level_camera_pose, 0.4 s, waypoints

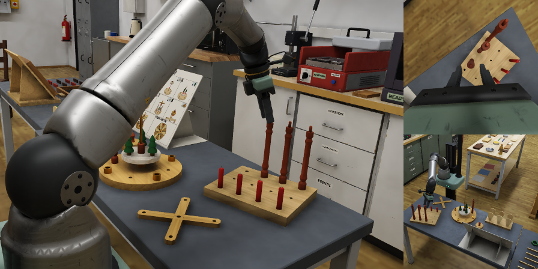R 202 278 1047, 31 95 4, 11 0 -99, 42. Base. Camera 494, 2 31 95, 100 -5 0
R550569512531595504511500401042 B500500500

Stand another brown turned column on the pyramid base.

R554580512
